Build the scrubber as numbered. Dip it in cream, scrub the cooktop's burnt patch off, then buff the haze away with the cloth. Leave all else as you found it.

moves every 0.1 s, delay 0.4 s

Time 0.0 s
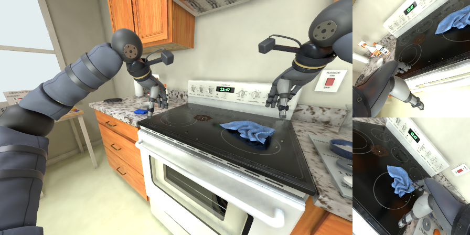C521 R581529342500600500537500593096t515488623i521606624m504606625r487607622l472604602e608527264 L483535357500600500464500407096t515512623i521394624m504394625r487393622l472396602e409530315 E522521

hold
R500498500 L500498500
R500494500e500494500 L500494500e500494500
R500488500e501488500 L500488499e500488500
R500483499e501483500 L500483499e499482500
R500479499e500479500 L500479500e500479500
R500474500e498476500 L500474500e502477500
R500474500e497476500 L500474500e502477500
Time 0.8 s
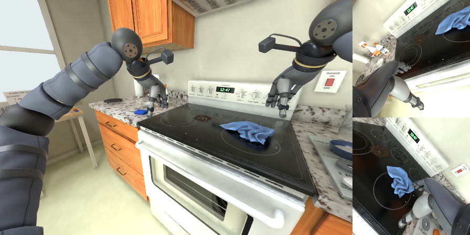C521 R581528342500600500537500593096t515488623i521606624m504606625r487607622l472604602e607528264 L483535357500600500464500407096t515512623i521394624m504394625r487393622l472396602e409531315 E522521

R500478500e499479500 L500478500e501479500
R500480500e500480500 L500480500e500480500
R500480500e500480500 L500479500e500480500
R500481500e500481500 L500480500e499480500
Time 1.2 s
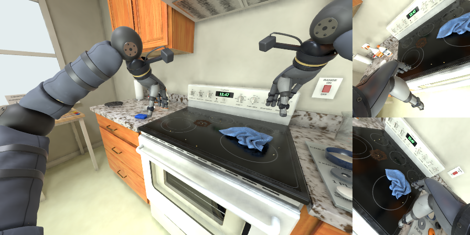C521 R581527342500600500537500593096t515488623i521606624m504606625r487607622l472604602e607528264 L483533357500600500464500407096t515512623i521394624m504394625r487393622l472396602e410531315 E522521

R500480500e500480500 L500480499e500480500
R500481500e501480500 L500481499e499481500
R500478499e500479500 L500479500e500479500
R500480499e501480500 L500480500e499480500
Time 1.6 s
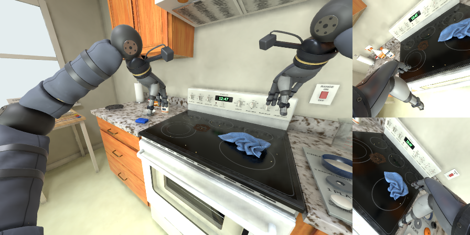C521 R581527342500600500537500593096t515488623i521606624m504606625r487607622l472604602e607527264 L483533357500600500464500407096t515512623i521394624m504394625r487393622l472396602e410530315 E522521

R500479500e500479500 L500479500e500479500
R500479500e500479500 L500478500e500479500
R500479500e500479500 L500479500e500479500
R500480500e500480500 L500480500e500480500
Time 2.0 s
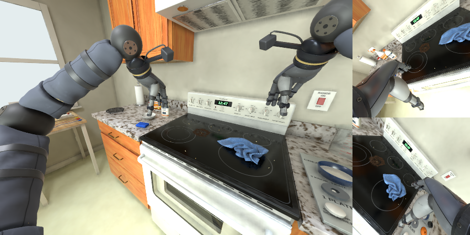C521 R581527342500600500537500593096t515488623i521606624m504606625r487607622l472604602e607527264 L483533357500600500464500407096t515512623i521394624m504394625r487393622l472396602e410530315 E522521

R500481500e500481500 L500481500e499481500
R500482500e501481500 L500482500e499481500
R500485500e503483500 L500485500e497482500
R500490499e503488499 L500490500e498487500
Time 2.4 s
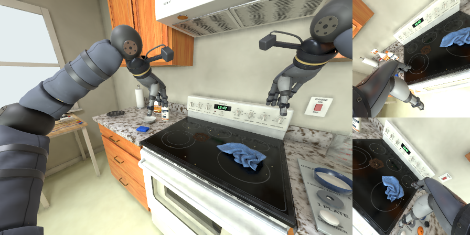C521 R581527342500600500537500593096t515488623i521606624m504606625r487607622l472604602e607527264 L483533357500600500464500407096t515512623i521394624m504394625r487393622l472396602e410530315 E522521

hold
R500499500
hold
hold
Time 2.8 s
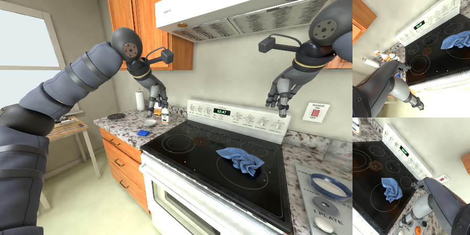C521 R581529342500600500537500593096t515488623i521606624m504606625r487607622l472604602e607528264 L483535357500600500464500407096t515512623i521394624m504394625r487393622l472396602e409531315 E522521

hold
E498502
E481515
E453537
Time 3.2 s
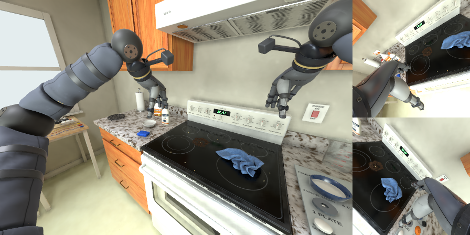C521 R581529342500600500537500593096t515488623i521606624m504606625r487607622l472604602e608527264 L483535357500600500464500407096t515512623i521394624m504394625r487393622l472396602e409530315 E522521

E428558
E419565
E435553
hold
hold
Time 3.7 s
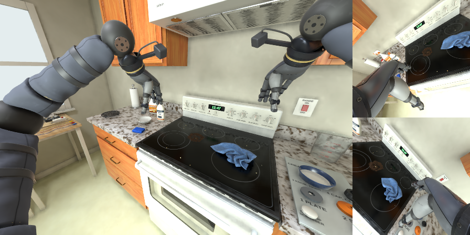C524 R573527347500600500530500595096t515488623i521606624m504606625r487607622l472604602e605526271 L474534355500600500470500405096t515512623i521394624m504394625r487393622l472396602e403529308 E518525

hold
hold
hold
hold
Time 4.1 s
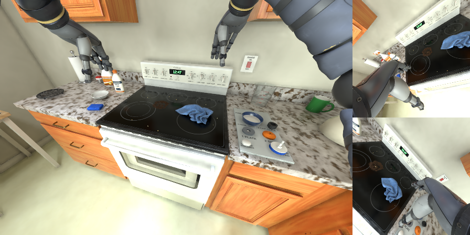C538 R536522364500600500502500600096t515488623i521606624m504606625r487607622l472604602e588520300 L439528344500600500499500400096t515512623i521394624m504394625r487393622l472396602e384523278 E501538

hold
E492500
E470500
E446500
E435500
E446500
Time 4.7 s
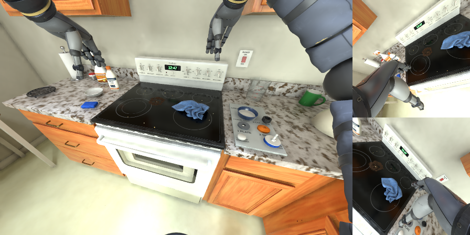C539 R533521365500600500500500600096t515488623i521606624m504606625r487607622l472604602e586520302 L436528343500600500501500400096t515512623i521394624m504394625r487393622l472396602e383523276 E500539

hold
hold
hold
hold
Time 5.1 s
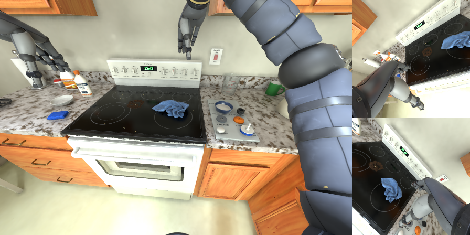C539 R504521368500600500479500598096t515488623i521606624m504606625r487607622l472604602e569520318 L414528326500600500521500402096t515512623i521394624m504394625r487393622l472396602e376523250 E488539

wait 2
R502500500 L501501500
R509502499 L503508503500503500500
R519505498 L506518507500506500500
R533509498 L510531514500510500500
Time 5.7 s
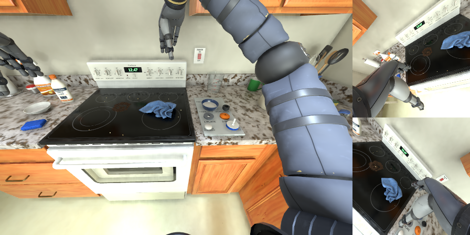C539 R493521368500600500471500596096t515488623i521606624m504606625r487607622l472604602e562520323 L407528319500600500529500404096t515512623i521394624m504394625r487393622l472396602e374523240 E484539

R545512497 L514542519500513500500
R556515496e554512489 L516551522500515500500
R563516495e559515483 L517555523500517500500
R567517493e556520480 L516552521501516500500
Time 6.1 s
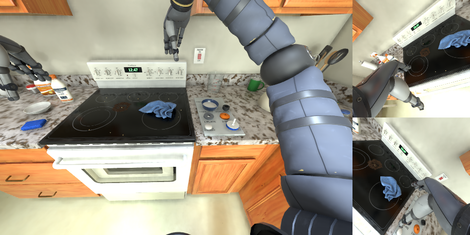C539 R498523368500600500471500596096t515488623i521606624m504606625r487607622l472604602e566521323 L408533322500600500523500403096t515512623i521394624m504394625r487393622l472396602e374525241 E484539

R567518494e552523477 L514545518501514500500
R566517494 L510533514500510500500
R566518494 L507521509500506500500
R566518490 L504510504501503499500
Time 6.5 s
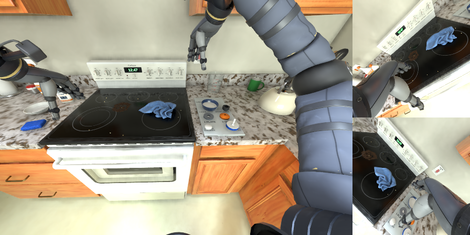C539 R523530366500600500471500596096t515488623i521606624m504606625r487607622l472604602e588528319 L415556331500600499499499400096t515512623i521394624m504394625r487393622l472396602e371534245 E484539

R565518485500501500500
R562518478500507500500 L500499499500500500500
R560520472500514499500
R556521466499519500500
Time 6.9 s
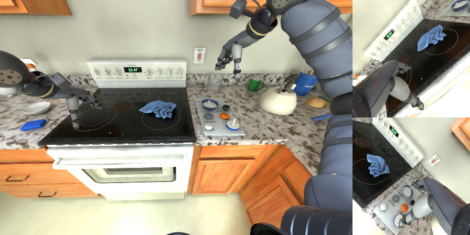C539 R552538363500600500471500596096t515488623i521606624m504606625r487607622l472604602e610538307 L419569337500600500486500401096t515512623i521394624m504394625r487393622l472396602e371541248 E484539

R552520461499521500500
R550520458500522500500
R549520456500522499500
R549520456499522499500
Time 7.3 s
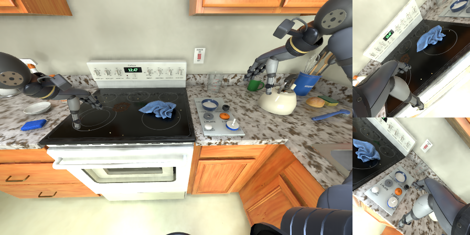C539 R579547353500600501485499599096t515488623i521606624m504606625r487607622l472604602e626548288 L419569337500600500486500401096t515512623i521394624m504394625r487393622l472396602e371541249 E484539

R547519457499521500500e504518446
R541518463499519500500e501511445
R533515470500515500500e497499447 Le500497499
R524509478500511500500e495491458 L499500500
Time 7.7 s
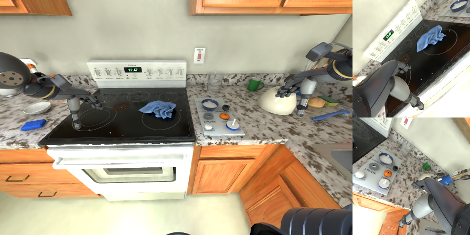C539 R601556335500600501518499598096t515488623i521606624m504606625r487607622l472604602e635557264 L419569337500600500486500401096t515512623i521394624m504394625r487393622l472396602e371541249 E484539

R515505485500507500500
R507503493
R502502499499501500500
hold
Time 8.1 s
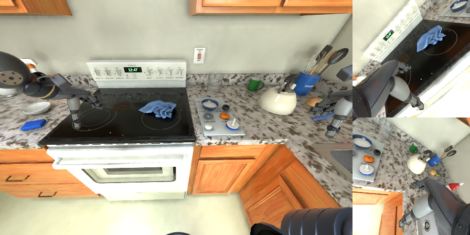C539 R618563319500600501543500590096t515488623i521606624m504606625r487607622l472604602e636561239 L419569337500600500486500401096t515512623i521394624m504394625r487393622l472396602e371541248 E484539

hold
hold
Lr500502500
Li501500500m501500500r500520501l501508504
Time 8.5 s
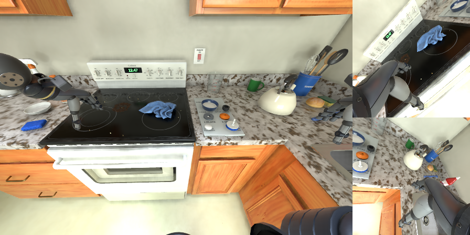C539 R621564317500600500547500588096t515488623i521606624m504606625r487607622l472604602e635560232 L419569337500600500486500401096t515512623i521394624m504394625r487393622l472396602e371541248 E484539

Li502500500r501551487l503537506
Li502500500m502500500r502561457l507561486
Lr502540448l506552460
Ll504524456
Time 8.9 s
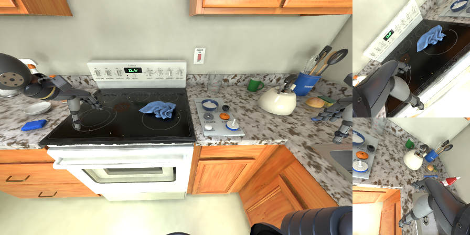C539 R621564317500600500547500588096t515488623i521606624m504606625r487607622l472604602e635560233 L419569337500600500486500401096t515512623i521394624m504394625r488395622l472396602e371541248 E484539

Lr501501488l500503472
Lr500500498l500500492
Lr500500498l501500498
Ll501500498 B501500495
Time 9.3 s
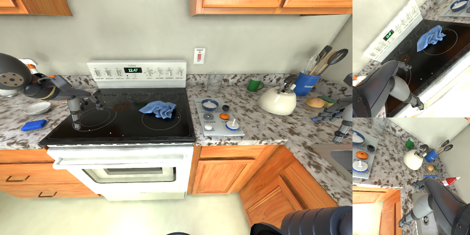C539 R621564317500600500547500588096t515488623i521606624m504606625r487607622l472604602e635560233 L419569337500600500486500401096t515512623i523394624m506394625r490460575l479462578e371541248 E484539

Lr500500498l500500498 B504500485
Lr500500498l500500499 B506500473
R501500501 L502501502l500499499 B509500463
R502500500 B511500454
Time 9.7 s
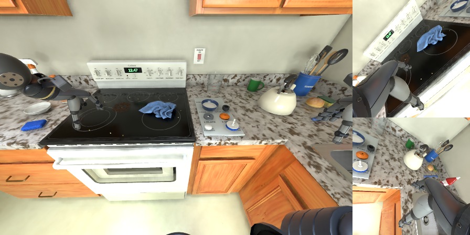C539 R621564317500600500547500588096t515488623i521606624m504606625r487607622l472604602e635560233 L419569337500600500486500401096t515512623i523394624m506394625r490460569l479462562e371541248 E484539

B513499445
B515499438
L501499500 B516499433
R501501500 B517499428
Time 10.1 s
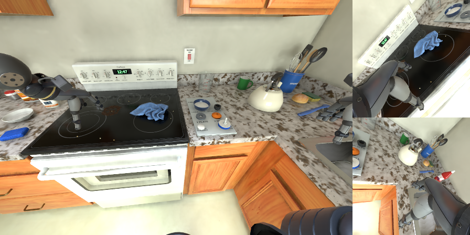C539 R621564317500600500547500588096t515488623i521606624m504606625r487607622l472604602e635560234 L419569337500600500486500401096t515512623i523394624m506394625r490460567l479461560e371541246 E484539

B518499423
L501500500 B519499421
B519498420
B519498421
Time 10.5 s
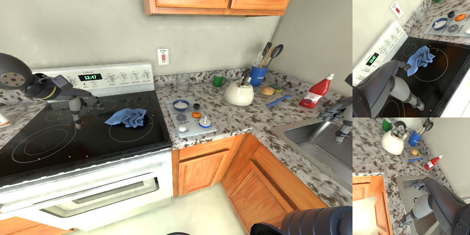C539 R621564317500600500547500588096t515488623i521606624m504606625r487607622l472604602e635560235 L419569337500600500486500401096t515512623i523394624m506394625r490460566l479461559e371541244 E484539

B518499424
B517499429
B516499433
B515499439
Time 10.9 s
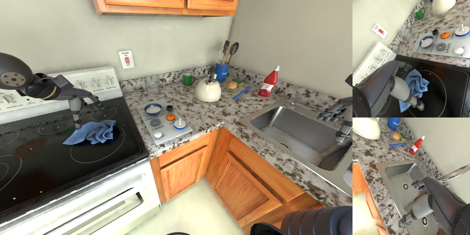C539 R621564316500600500547500588096t515488623i521606624m504606625r487607622l472604602e634560235 L420569337500600500486500401096t515512623i523394624m506394625r490460566l479461559e371541243 E484539

B513499447
R499499500 L499499499 B511499456
B508499466
B506500476
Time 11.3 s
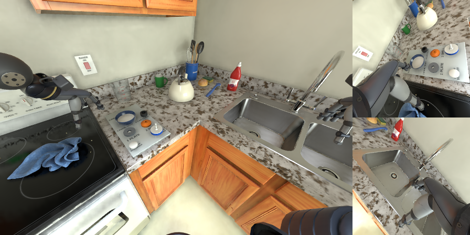C539 R621564316500600500547500588096t515488623i521606624m504606625r487607622l472604602e634560234 L420569337500600500486500401096t515512623i523394624m506394625r490460566l479461559e371541245 E484539

R499500499 L499500499 B503500486
R499500501 L498500499
hold
hold
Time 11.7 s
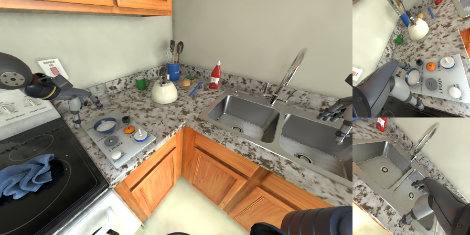C539 R621564316500600500547500588096t515488623i521606624m504606625r487607622l472604602e634560233 L419569337500600500486500401096t515512623i523394624m506394625r490460566l479461559e371541247 E484539

hold
R500500500
hold
hold
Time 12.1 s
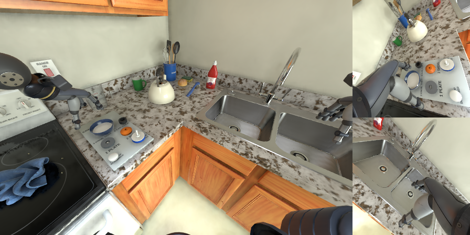C539 R621564317500600500547500588096t515488623i521606624m504606625r487607622l472604602e635560233 L419569337500600500486500401096t515512623i523394624m506394625r490460566l479461559e371541248 E484539

hold
E514500
E539500
E566500
E577500
E565500
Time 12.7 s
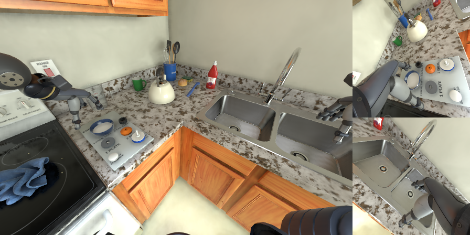C539 R621564317500600500547500588096t515488623i521606624m504606625r487607622l472604602e635560233 L419569337500600500486500401096t515512623i523394624m506394625r490460566l479461559e371541248 E484539

hold
hold
hold
hold
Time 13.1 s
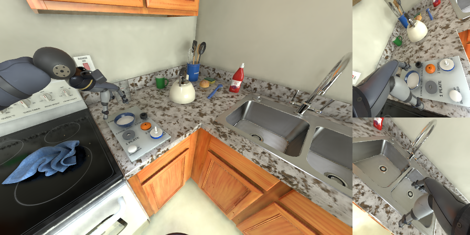C539 R637564289500600500565500576096t515488623i521606624m504606625r487607622l472604602e632560203 L445569352500600500464500407096t515512623i523394624m506394625r490460566l479461559e379541276 E496539

hold
hold
hold
L501507500t500493501i500511501m500508500
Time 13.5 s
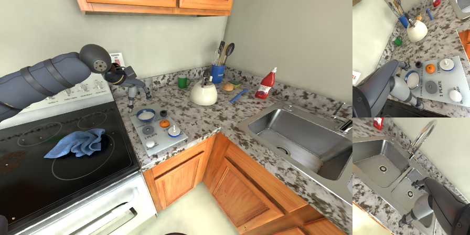C539 R644564270500600500575500566096t515488623i521606624m504606625r487607622l472604602e628560186 L462569359500600500452500412096t515512623i523394624m506394625r490460566l479461559e386541292 E504539

L502516500t500488501i500513501m500512500
L502527500t500492501i501506500m500512500
L503535500t500495500i501503500m500505500
L504538500t500496500i500503500
L503535500t500488501i499507501m500504500r500499498l500500499
L503526500t500496500i500502500m500503500r500500499l500501500
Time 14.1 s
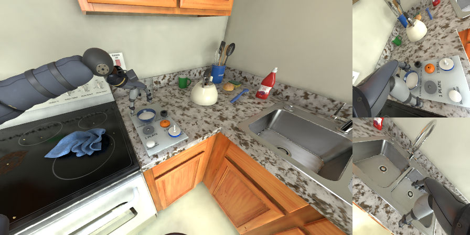C539 R644564269500600500575500566096t515488623i521606624m504606625r487607622l472604602e628560186 L463572359500600500452500412087t515505624i523405626m506401625r490460566l479461559e386542293 E504539

L502517500t500502500i500498500m501500500l500500501e500502500
L501509499m500498500r500500501
hold
L500501500
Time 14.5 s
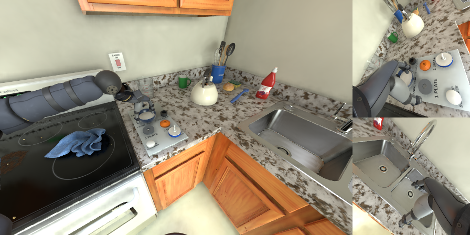C539 R644564269500600500575500566096t515488623i521606624m504606625r487607622l472604602e628560186 L464588359500600500452500412074t515497625i523409626m506407625r490460566l479461559e386548293 E504539

hold
L500500500
hold
hold
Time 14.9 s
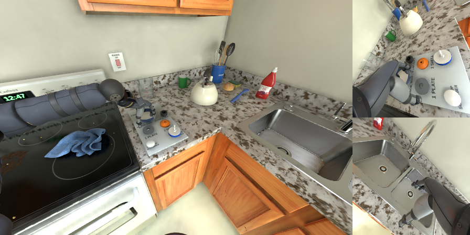C539 R644564269500600500575500566096t515488623i521606624m504606625r487607622l472604602e628560186 L465592359500600500452500412076t515498625i524408626m506408625r490460566l478461560e385549293 E504539

L500506500
L500514500
L500524500
L500528500
L499526500
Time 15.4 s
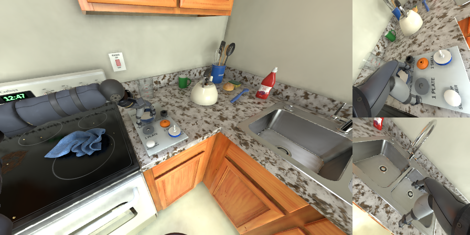C539 R644564269500600500575500566096t515488623i521606624m504606625r487607622l472604602e628560186 L465592359500600500452500412076t515499625i524408626m506408625r490460566l478461560e385549293 E504539

L499520500
L500514500
L500510500
L500505500
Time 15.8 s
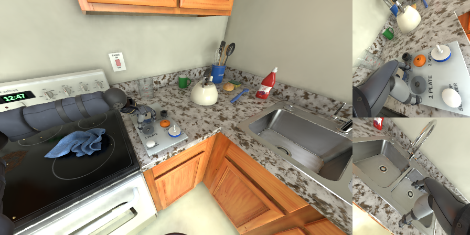C539 R644564269500600500575500566096t515488623i521606624m504606625r487607622l472604602e628560186 L465601359500600500452500412076t515499625i524408626m506407625r490460566l478461560e385553293 E504539

L500503499
hold
hold
L500500500
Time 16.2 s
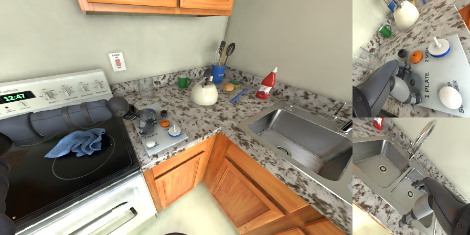C539 R644564269500600500575500566096t515488623i521606624m504606625r487607622l472604602e628560186 L465608359500600500452500412076t515499625i524408626m506408625r490460566l478461560e385556293 E504539

L500498500
L500498501
Lt500497500i500503500m501504500
Lt500496500i500504500m500505500
L500500500i500504500m500505500
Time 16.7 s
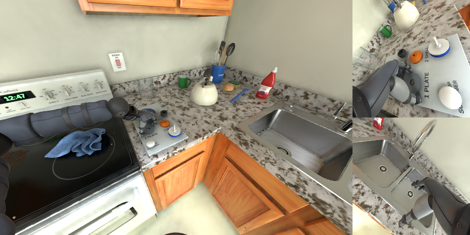C539 R644564269500600500575500566096t515488623i521606624m504606625r487607622l472604602e628560186 L465608359500600500452500412076t515499625i524408626m506407625r490460566l478461560e385556293 E504539

Lt500496500i500504500m500505500
Li500504500m500505500
Lt500497500i500504500m500505500
Lt500497500i500504500m500505500
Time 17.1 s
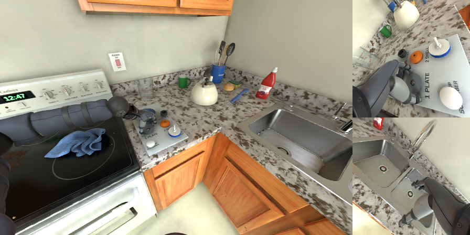C539 R644564269500600500575500566096t515488623i521606624m504606625r487607622l472604602e628560186 L465608359500600500452500412071t515496625i523410626m506411625r490460566l478461560e385556293 E504539

Lt500496500i500504500m500505500
Li500504500m500505500
Lt500501500i500505500m500502500
Li500505500m500499500
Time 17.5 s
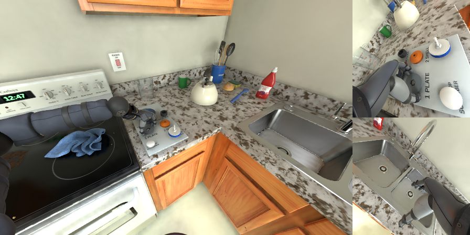C539 R644564269500600500575500566096t515488623i521606624m504606625r487607622l472604602e628560186 L465608359500600500452500412062t515493625i523415626m506417625r490460566l478461560e385556293 E504539

Li500505500m500499500
Lt500494500i500501500m500503500l500500499
L500499500t501484499i500504499m500508498r500500497l501500498
L500491500t501477497i499508498m500511497l501500497
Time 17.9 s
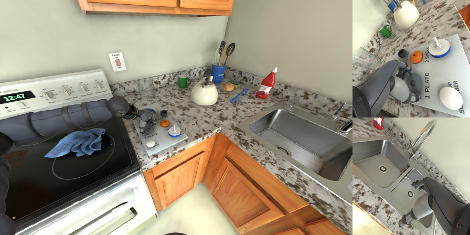C539 R644564269500600500575500566096t515488623i521606624m504606625r487607622l472604602e628560186 L465608359500600500452500412056t515491625i523420626m506421626r490460566l478461560e385556293 E504539

L500480500t501478497i499510498r500500497
L501467500500501500500t501477496i499512498m500512497r500500497l501500497
L506460499500503500500r500500497e504483503
L524466498500507500500t501477497r500500497l500500498e514481512
L543479496500511500500r500500497l500500498
